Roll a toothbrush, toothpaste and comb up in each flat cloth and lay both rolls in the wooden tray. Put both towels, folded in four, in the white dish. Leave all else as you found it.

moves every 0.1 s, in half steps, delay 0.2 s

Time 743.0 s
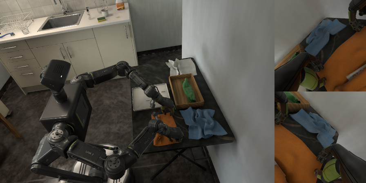C541 R521754421500600500598500521023t515527624i524566625m506566625r490540566l479539560e445703357 L516753471500600500401500512023t515472624i523435625m506434625r490460566l479461560e444694535

Li501499501
Li500499501
Rt500504500i500495500m500495500 Lt500495500i500504500m500504500
L497504500i500505500
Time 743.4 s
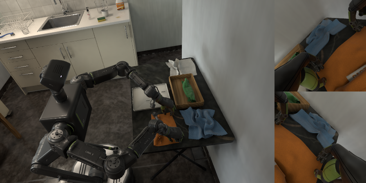C541 R521754421501600500598499521023t515527624i523566625m506566625r490540566l479539560e445703357 L516753471500600500401500512023t515472624i524435625m506434625r490460566l479461560e445694535

Rt500504500m500495500 Lt500495500m500505500
R497504500499500501500t500501500i500499500m500499500 Lt500497499i500501500m500501500l500500499
Rt500504499i500498499m500498499l500500499 Lt501492498i499503499m500503499r500500498l500500498
Rt501509498i499496499m500496499r500500497l500500498 Lt501487496i499506498m500505498r500500497l501500497
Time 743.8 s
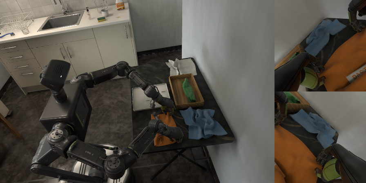C541 R521754421500600500598500521015t515531624i523561625m506561625r490540566l479539560e446703357 L516753471500600500401500512014t515468624i524440625m506439625r490460566l479461560e445694535

Rt501512497i499494499m500495498l501500497
Ri499495499r500500497 Lr500500497l501499497
Rt500506498i500496499m500497499r500500497l501501497 Lm500502499r500500497
Rt500504499i500497499m500497499 Li499502500l500500498
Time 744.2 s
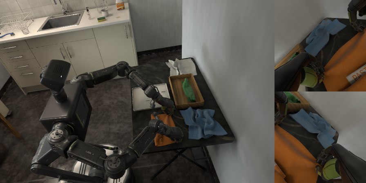C541 R521754421500600500598500521000t516541622i523556624m506556623r490540563l479539557e446703357 L517753471500600500401500512000t516457621i523444624m506443623r490460563l479461557e445694535

Rr500500497l500500498 Lr500500497l500500498
Ri500497499m500497499r500501497l500500498 Lt500497500i499503500m500502500l500500498
Rt500505498l500500498 Lt500497499i500503499r500499497l500499498
Ri499497499r500501497l500501498 Lt500496499l500499498
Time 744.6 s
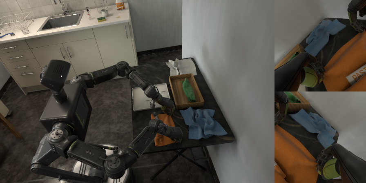C541 R521754421500600500598500521000t516541622i523555624m506555623r490540560l479539554e446703357 L516753471500600500401500512000t516457621i523444624m506444623r490460560l479460554e445694535

R497500497l500501498 Lt500495498i500503499m500503499r500499498
Rr500501498 Ll500499498
Rl500501499 Lr499499499
Rr500501499l500501499 Ll500499499
Rr500501499 Li499503499r499499499
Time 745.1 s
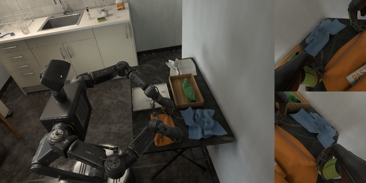C541 R520754421500600500598500521000t516541622i523555624m507555623r490542557l478541552e446703357 L516753471500600500401500512000t516457622i523445624m506444624r490459557l478459551e444694535

Lr500499499
hold
Lr500499499
hold
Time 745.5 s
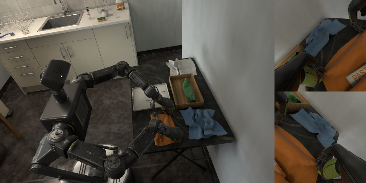C541 R520754421500600500598500521000t516541622i523555624m507555623r490543556l478541551e446703357 L516753471500600500401500512000t516457622i523445624m506444624r490458556l478458551e444694535

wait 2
R499498499 L497500503
R499496499 L497496503
R497494500 L499494501
R494488500 L497488500
